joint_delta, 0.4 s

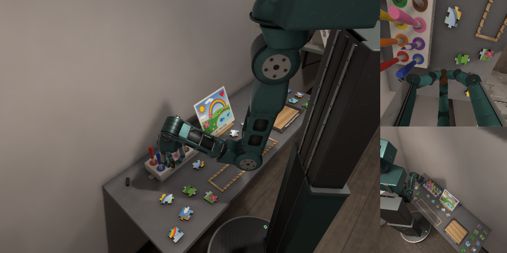R joints 3 -1 120 -32 -94 -134, 393 -72 147, 0 0 -100, -53 85 0, 11, tips 0 -14 152, 12 7 152, -11 6 151. Torso joints 786. Base. Camera 204 564 873, 12 -76 -64, -99 -11 -7

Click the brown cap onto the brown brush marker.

R692539535593510322489t500515492i482488488m515491490 B500500500
